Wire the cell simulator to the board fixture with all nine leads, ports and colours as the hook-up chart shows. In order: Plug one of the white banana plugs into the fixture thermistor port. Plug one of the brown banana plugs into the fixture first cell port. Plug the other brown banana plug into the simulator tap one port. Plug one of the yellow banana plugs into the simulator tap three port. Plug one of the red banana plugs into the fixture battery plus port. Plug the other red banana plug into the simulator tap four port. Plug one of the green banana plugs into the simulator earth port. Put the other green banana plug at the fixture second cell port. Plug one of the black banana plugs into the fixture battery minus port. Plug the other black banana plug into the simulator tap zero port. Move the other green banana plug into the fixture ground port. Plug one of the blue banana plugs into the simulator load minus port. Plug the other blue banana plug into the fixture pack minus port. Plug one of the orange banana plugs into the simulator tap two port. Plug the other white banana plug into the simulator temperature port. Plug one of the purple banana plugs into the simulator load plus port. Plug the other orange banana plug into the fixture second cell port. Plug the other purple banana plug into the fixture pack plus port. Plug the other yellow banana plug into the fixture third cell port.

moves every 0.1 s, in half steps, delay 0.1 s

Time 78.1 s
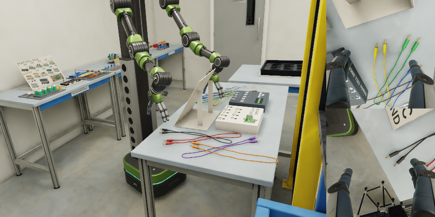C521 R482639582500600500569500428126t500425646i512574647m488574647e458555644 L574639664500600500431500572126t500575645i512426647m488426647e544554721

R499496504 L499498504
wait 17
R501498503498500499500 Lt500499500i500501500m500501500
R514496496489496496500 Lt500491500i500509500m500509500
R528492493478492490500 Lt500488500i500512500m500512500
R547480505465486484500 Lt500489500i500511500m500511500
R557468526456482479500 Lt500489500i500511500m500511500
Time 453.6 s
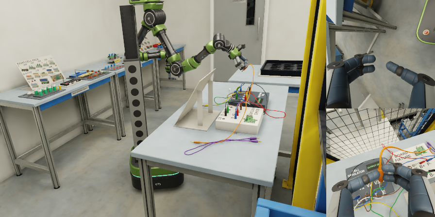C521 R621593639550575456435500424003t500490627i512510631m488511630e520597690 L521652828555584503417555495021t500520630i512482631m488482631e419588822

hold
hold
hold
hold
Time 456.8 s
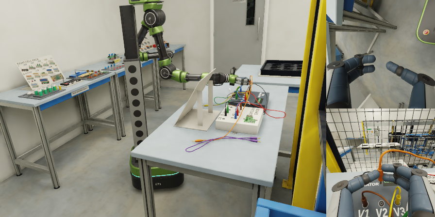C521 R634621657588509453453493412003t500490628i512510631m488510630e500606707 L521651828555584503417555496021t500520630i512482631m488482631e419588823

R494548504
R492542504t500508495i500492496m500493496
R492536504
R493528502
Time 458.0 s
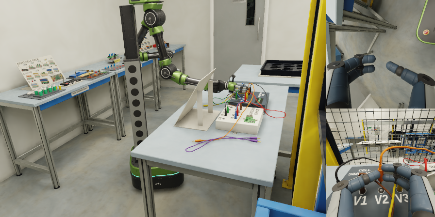C521 R633633657588509453453493412002t500491627i512510631m488510630e501606706 L521651828555584503417555496021t500520630i512482631m488482631e419588823

R495516503
R492514504
R493512502
R495510503
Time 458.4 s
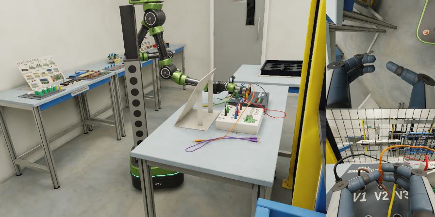C521 R632635658588509453453492412002t500491627i512510631m488510630e501606706 L521651828555584503417555496021t500520630i512482631m488482631e419588823

R497510501
R499510502
R499512502
R497512501
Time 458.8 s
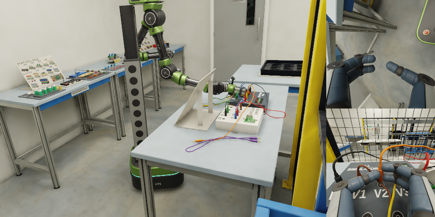C521 R632637658588509453453492412002t500491627i512510631m488510630e501606706 L521651828555584503417555496021t500520630i512482631m488482631e419588823

R497510501
hold
hold
hold
R497502501500500500500t500506497i500493495m500494496
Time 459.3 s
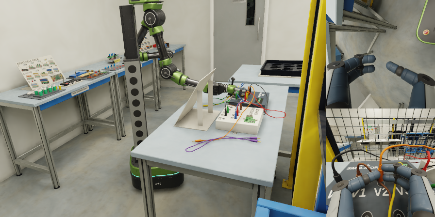C521 R632638658588509453453492412002t500491627i512510631m488511630e502606706 L521651828555583503417555495021t500520630i512482631m488482631e419588823

R499498502t500500499i500498497m500498498
R502500501506500502500t500494502i500504499m500504500
R504502499509502505500t500492503i500506500m500506501
R504502499509502505500t500492503i500506500m500506501
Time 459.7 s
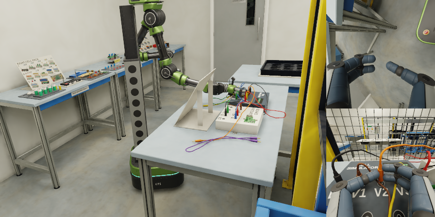C521 R633638658588511453454493412007t500488627i512512630m488512630e502606706 L521651828555584503417555495021t500520630i512482631m488482631e419588823

R503502499506500502500t500493502m500505500
Rm500504500
Rt500497501
R498500499m500503501
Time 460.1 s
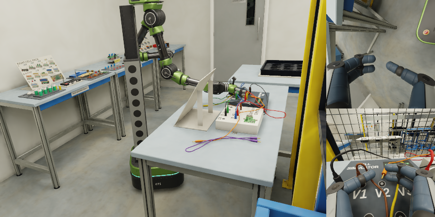C521 R633639658587514453454494412019t500481630i512517631m488516630e503605706 L521651828555584503417555495021t500520630i512482631m488482631e419588823

Rt500503500i500496500m500498501
Rt500505500i500495500m500496501
Rt500505499i500495500
Rt500505500i500495500m500495500
Rt500505500i500495500m500495500
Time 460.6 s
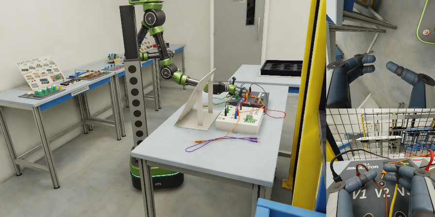C521 R633639658587514453454494412011t500485630i512513631m488514631e503605706 L521651828555584503417555495021t500520630i512482631m488482631e419588823

Rt500505500i500495500m500495500
Rt500505500i500495500m500495500
Rt500505500i500495500m500494500
Rt500505500i500495500m500494499
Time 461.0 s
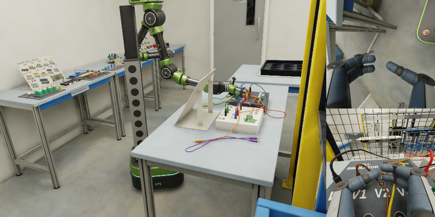C521 R633638657587514453454494412001t500490629i512507631m488509631e503605705 L521651828555584503417555496021t500520630i512482631m488482631e419588823

Rt500505500i500495500m500494499
Rt500505500i500495500m500494499
Rt500501499i500498499m500498499
Rt500505496i500496497m500496497
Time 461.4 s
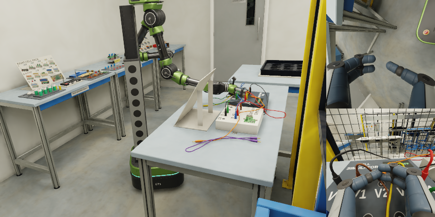C521 R633639657587514453454495412000t500495630i512503631m488504631e503605705 L521651828555584503417555496021t500520630i512482631m488482631e419588823

Rt500508494i500493495m500493495
Rt500510493i500492495m500492495
Rm500492496
R499498502t500508495
R499482502502502501500t500502498i500498498m500498498
R499464502503502503500t500492500i500508500m500508500
R499454502508502509500t500485501i500515500m500512500
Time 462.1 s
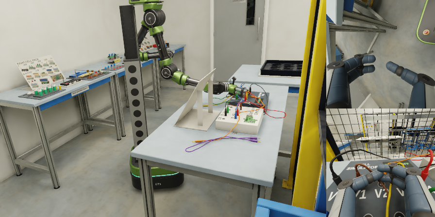C521 R633638657587514453453495412000t500497628i512502630m488503630e502605706 L521651828555584504417555496021t500520630i512482631m488482631e419588823

R499450502512504515500t500486501i500513500m500514500
R500450500518506521500i500510501m500511501
R500450500521508526500
R501450498524510529500i500502500m500502500
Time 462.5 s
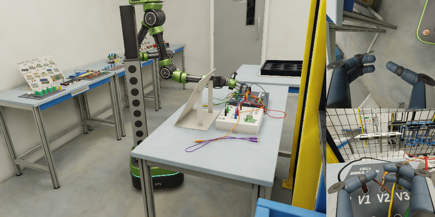C521 R633631658585524453452497412016t500483629i512515630m488516630e501606707 L521651828555584504417555495021t500520630i512482631m488482631e419588823

R501448498526510534500
R503446499533512539500
R503442499537514546500
R503436497541518552500
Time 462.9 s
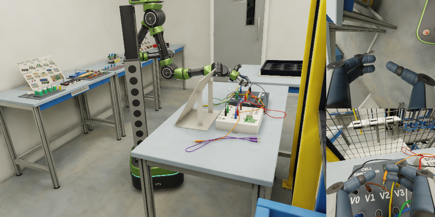C521 R634622658575547454448500415019t500481629i512517630m488518630e505605705 L521651828555584504417555496021t500520630i512482631m488482631e419588823

R504432493546520558500
R507430492551520562500
R510428489552520564500
R516428484551520566500
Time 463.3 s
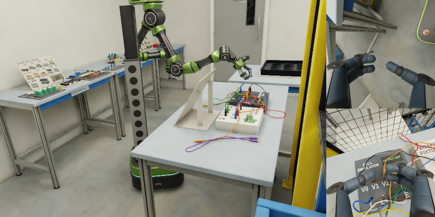C521 R634612657550578464438503421019t500481629i512517630m488518630e522598697 L521651828555584503417555496021t500520630i512482631m488482631e419588823

R520432477550518564500
R527456471544516557500
R527484469539514547500
R523512476530512537500
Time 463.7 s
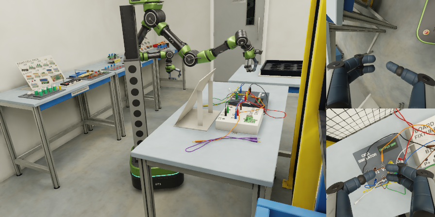C521 R637602654514598487429500429019t500481629i512517630m488518630e545578685 L521651828555584503417555496021t500520630i512482631m488482631e419588823

R514526484521508526500
R506522496512504515500
hold
hold
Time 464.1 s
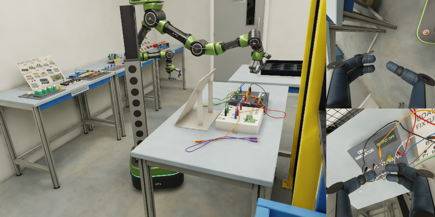C521 R640606650494600501426497433019t500481629i512517630m488518630e555562678 L521651828555584504417555496021t500520630i512482631m488482631e419588823

R497498501
hold
R497500501
R497508501e500510500 L499508502e502510501
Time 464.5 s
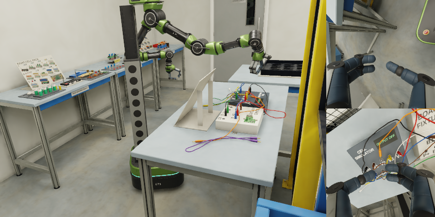C521 R640606650494600502426497433019t500481629i512517630m488518630e555562677 L521651828555584504417555496021t500520630i512482631m488482631e419588823

R497522501e500524500 L499524502e502526501
R497540501e500540500 L497542501e502542501
R497554501e500550500 L497558501e502552501
R497562501e499554502 L497566501e502554501
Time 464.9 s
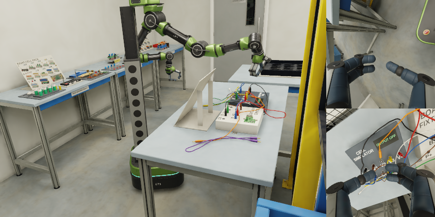C521 R640611650494600502426497433019t500481629i512517630m488518630e555565677 L521656828555584504417555496021t500520630i512482631m488482631e419592823

R497558503e499554502 L497560501e502554501
R497552503e500552500 L497554501e502552501
R499546504e502550501 L497550501e500552500
R497548501e502550501 L497550501e503554499
